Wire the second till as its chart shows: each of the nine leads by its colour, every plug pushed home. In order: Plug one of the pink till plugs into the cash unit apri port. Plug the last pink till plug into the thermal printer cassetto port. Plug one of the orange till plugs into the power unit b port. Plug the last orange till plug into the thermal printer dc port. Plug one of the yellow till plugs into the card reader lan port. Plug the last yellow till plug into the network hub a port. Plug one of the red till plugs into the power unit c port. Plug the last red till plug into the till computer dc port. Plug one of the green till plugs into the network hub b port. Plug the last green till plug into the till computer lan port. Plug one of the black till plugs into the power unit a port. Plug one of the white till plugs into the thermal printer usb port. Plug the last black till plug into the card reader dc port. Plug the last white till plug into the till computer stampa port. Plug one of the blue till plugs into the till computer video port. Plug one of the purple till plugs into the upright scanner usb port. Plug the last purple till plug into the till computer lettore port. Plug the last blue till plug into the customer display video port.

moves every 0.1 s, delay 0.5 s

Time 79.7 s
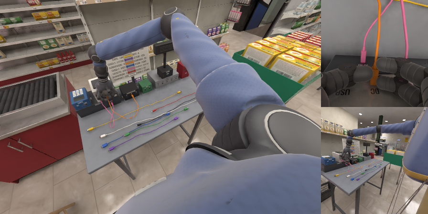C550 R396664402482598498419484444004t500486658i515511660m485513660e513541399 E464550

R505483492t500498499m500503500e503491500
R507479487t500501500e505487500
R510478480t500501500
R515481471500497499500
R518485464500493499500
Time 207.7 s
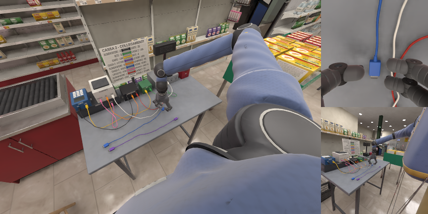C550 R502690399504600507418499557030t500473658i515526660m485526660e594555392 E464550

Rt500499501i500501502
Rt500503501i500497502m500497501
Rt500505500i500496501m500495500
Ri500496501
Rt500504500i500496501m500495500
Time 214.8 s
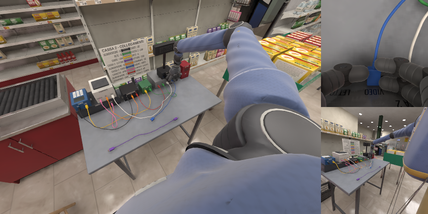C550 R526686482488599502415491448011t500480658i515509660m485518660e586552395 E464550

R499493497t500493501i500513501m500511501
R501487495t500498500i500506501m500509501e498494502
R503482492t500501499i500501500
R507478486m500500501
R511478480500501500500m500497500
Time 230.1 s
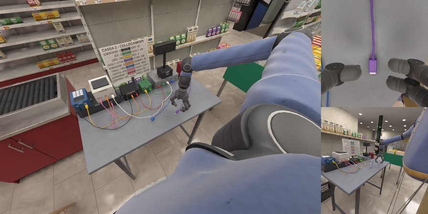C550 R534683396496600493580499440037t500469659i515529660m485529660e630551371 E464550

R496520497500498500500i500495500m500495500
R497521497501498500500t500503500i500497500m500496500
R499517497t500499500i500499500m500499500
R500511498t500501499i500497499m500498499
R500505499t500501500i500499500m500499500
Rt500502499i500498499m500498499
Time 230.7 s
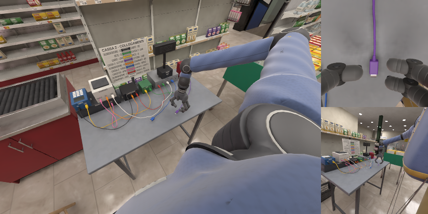C550 R532687396496600492581499441029t500473659i515525660m485525660e627552373 E464550

Rt500504499i500497500m500496499
hold
Rt500504499i500496500m500496499
Rt500508497i500494499m500493498
Rt500511495i500491497m500490496
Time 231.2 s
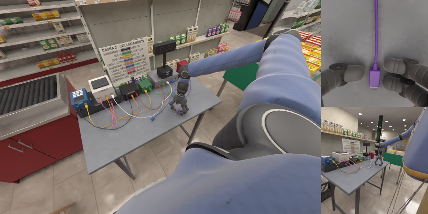C550 R532694395496600493582499443025t500475658i515522659m485522660e625553375 E464550

Rt500510495i500491497m500491496
Rt500509496i500492498m500491497
Ri500493498
Rt500505498i500497499m500495498
Rt500499501i500503501m500501500
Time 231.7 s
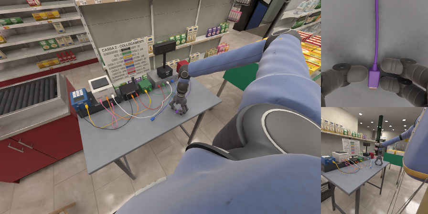C550 R532695395496600493582499443012t500482656i515516658m485516658e625553375 E464550

Rt500496502i500506502m500504501
Rt500495502i500507502m500504501
Ri500506502m500504501
Ri500506502m500502501
Ri500505502
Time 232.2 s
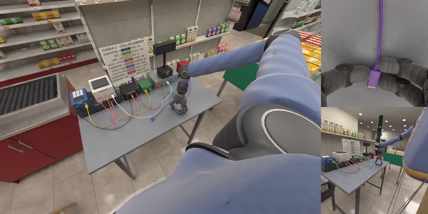C550 R532694395496600493582499443010t500483657i515514658m485516659e625553375 E464550

Rt500499501
Rm500499500
Ri500504503
hold
hold
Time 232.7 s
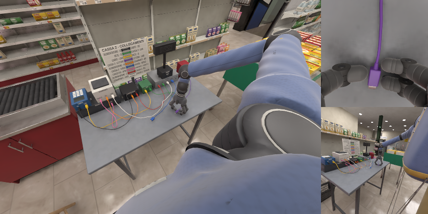C550 R532694396496600493582499443020t500478659i515520659m485520660e625553375 E464550

Rt500505500i500497502m500495500
Ri500496501
Rt500505500i500496501m500495500
Rt500499500i500495501m500499500
Ri500496501
Ri500496501
Rt500504498i500499499m500496498
Rt500510495i500495497m500492496
Rt500514492i500492495m500488494
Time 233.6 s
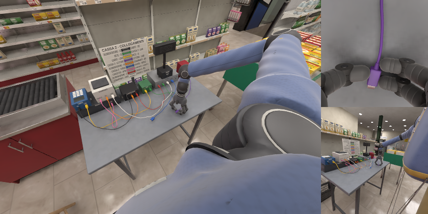C550 R532694396496600493582499443012t500482659i515516660m485517661e625553375 E464550

Rt500513493i500491496m500488494
Rt500513493
hold
Ri500491496
Rm500488494
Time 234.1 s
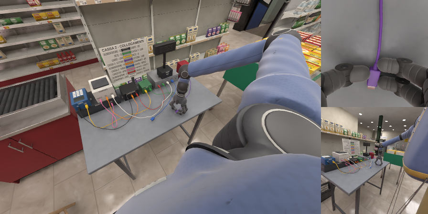C550 R532694395496600493582499443009t500483658i515513658m485515660e625553375 E464550

hold
R500497499
R500489499
R500480500500502500500
R502473505500508500500
R506470513500515500500
R510473527500523499500
R514480538499528499500
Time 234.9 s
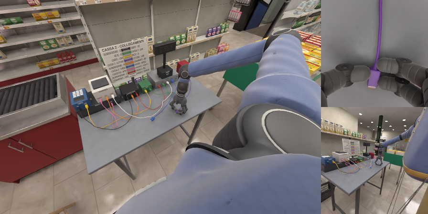C550 R532694395496600493582499443008t500483658i515512659m485515660e626553374 E464550

R516488546500531499500
R519495548500532499500e500497502
R519498548500533500500e497497503
R518497549501533500500
R519498549501532499500
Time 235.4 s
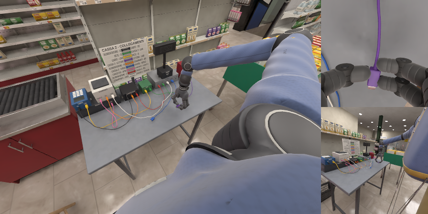C550 R535681405494600494563499423008t500483658i515512659m485515660e631551370 E464550

R518498549500532499500
R517498549500532499500
R514499549501533499500
R507501550501533499500e473501519
R501504550501532499500e466502524
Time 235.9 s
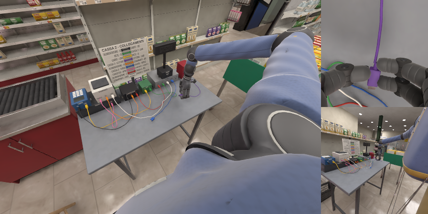C550 R545679431492600497508498400008t500483658i515512659m485515660e629550371 E464550

R492505549501531500500e461506525
R486507543501528500500
R483508536502519499500
R483508528502511499500
R485504521
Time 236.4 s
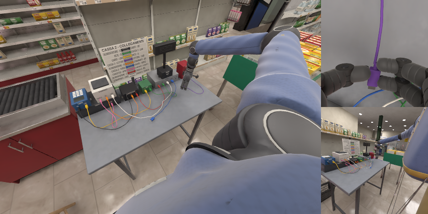C550 R551679459492600500449496414008t500483658i515512659m485515660e617550380 E464550

R490502514
R495500506
R498499500
hold
hold
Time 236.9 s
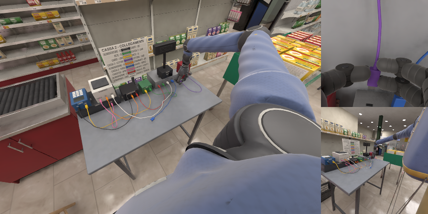C550 R545685480493600503421496439008t500483658i515512659m485515660e599555389 E464550

hold
hold
R500498498
hold
hold
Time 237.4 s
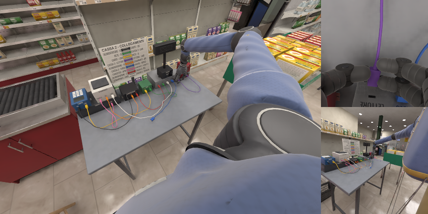C550 R543686483493600504421497439008t500483658i515512659m485515660e596556390 E464550

R497498500
R495499501
R494499503500501500500
R495498504
R496498505
R496499504
R496499504
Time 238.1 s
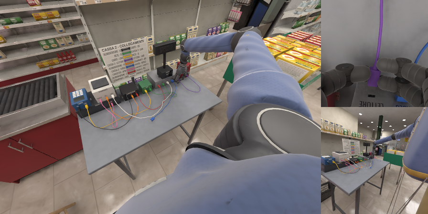C550 R541686484493600504421497439008t500483658i515512659m485515660e595556391 E464550

R497499504
R498499501
hold
hold
R498499502
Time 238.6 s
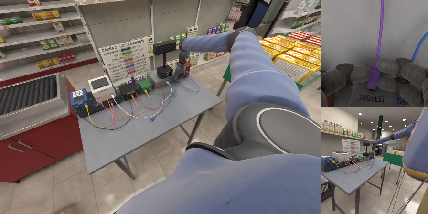C550 R539686487493600503420497440008t500483658i515512659m485515660e591557392 E464550

R497499503
hold
hold
R499499499
R501499495
R502499495
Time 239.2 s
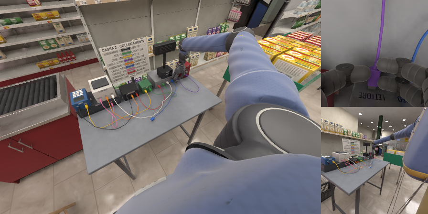C550 R539686487493600503420497440008t500483658i515512659m485515660e590557393 E464550

hold
R500498498
R499498499e489501505
R498498501
R497498502
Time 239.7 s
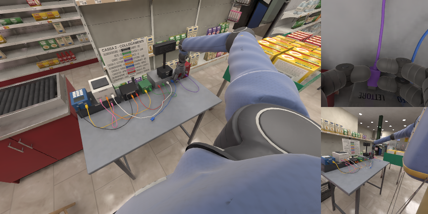C550 R539686487493600504420497440008t500483658i515512659m485515660e592557392 E464550

hold
hold
hold
R497498503
R496498505
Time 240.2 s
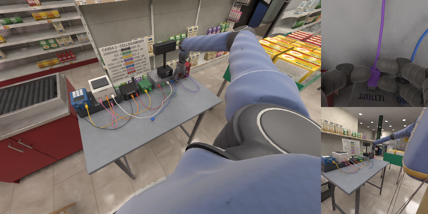C550 R539686487493600503420497440008t500483658i515512659m485515660e590556393 E464550

R494498507
R493498508
hold
hold
hold
R499498501t500511494i500493497m500489495
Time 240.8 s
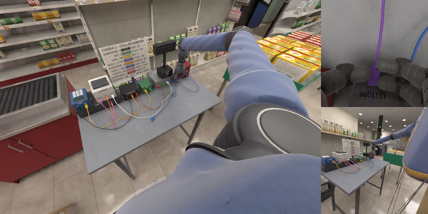C550 R538686488493600503420496440008t500483658i515512658m485516660e588556394 E464550

R500498498500500500500t500501498i500503500m500500498
R500498498t500489500i500515501m500511499
Rt500484502i500514501m500515500
R499496497t500483502i500516501m500514500
R500493496t500492502i500509501m500513501
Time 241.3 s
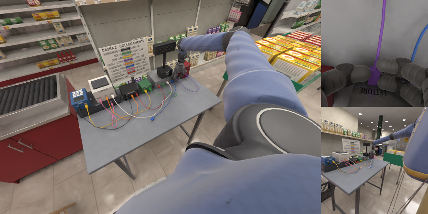C550 R538686490493600503420496439008t500483658i515512658m485516660e587557395 E464550

R502488493m500510501
R505482491t500501499m500503500
R509477485m500498500
R513475477
R518477467500496500500
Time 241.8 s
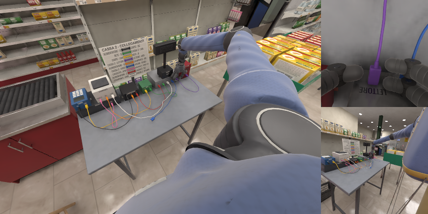C550 R538685488493600503420496440039t500467660i515528660m485529659e589556393 E464550

R521482458499491500500e539492481
R514489449499484500500e539493480
R501494442499477500500
R483498441499474500500
R469500444499473500500
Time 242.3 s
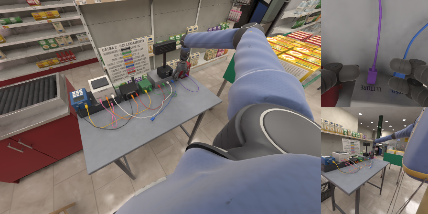C550 R543675481493600504421497439042t500467659i515531660m485532660e604550387 E464550

R460502446499473500500e499499501
R458502447499473500500e495499504
R458502447500472500500e490498506
R459502447500472500500
R458501448499473501500
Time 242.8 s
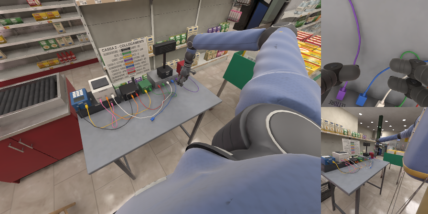C550 R543672454492600502448498415042t500467659i515531660m485532660e621549377 E464550

R458502447499473501500
R458502448499473500500e478498514
R458501448499473500500e472497516
R458501448499473501500e472499515
R459501448499474501500e469499516
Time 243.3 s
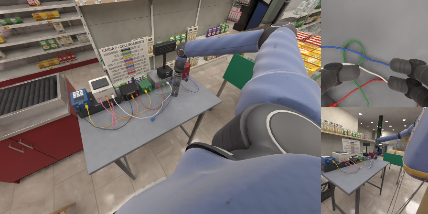C550 R522674425493600499497499400042t500467659i515531660m485532660e617549380 E464550

R463502452500476501500e469501515
R466503458500478501500e468501514
R473508465499481500500
R478509472499485500500
R486513481499490501500
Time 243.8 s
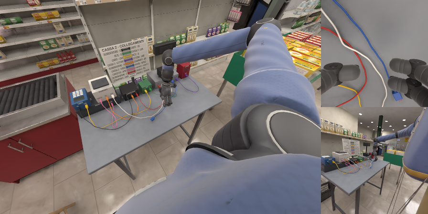C550 R500674398494600495545499411042t500467659i515531660m485532660e602546388 E464550

R493515490500495501500
R498509496
hold
hold
R498506498500499500500t500505500i500496500m500496501
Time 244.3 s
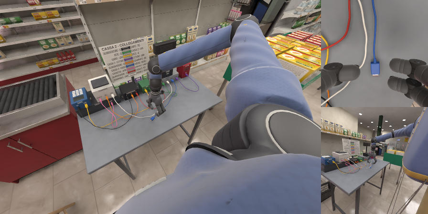C550 R486677379496600493574499432042t500467659i515531660m485532660e586547395 E464550

R497514497500498500500i500495500
R498518497500498500500t500505500i500495500m500495500
R499517497500498500500t500503500i500496500m500495500
R499514498t500500499i500499499m500498499
R500510498t500504497i500496498m500495498
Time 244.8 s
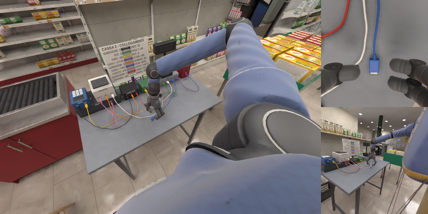C550 R484681378495600493575499434042t500467659i515531660m485531660e585549395 E464550

R501504498t500499500i500499500m500499500
R501500497t500503499i500496499m500496499
R503499496500499500500t500500501i500501501m500501501
R504499495500497500500t500500501
R505499494500496500500
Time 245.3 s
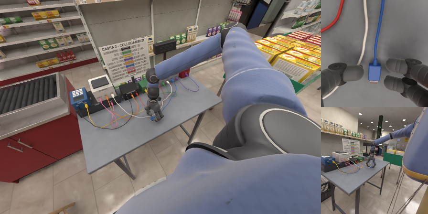C550 R484691377496600492577499437030t500473658i515525660m485525660e582554396 E464550

R505499494500496500500
R503501496
R500504498
hold
R499500499
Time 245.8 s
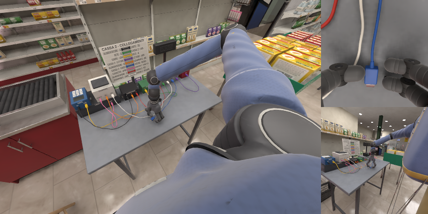C550 R485691375496600492579499439027t500474658i515524660m485524660e583555396 E464550

Re501499500
hold
Ri500500502
Rt500504500i500497501m500496500
Rt500505500i500496501m500495500
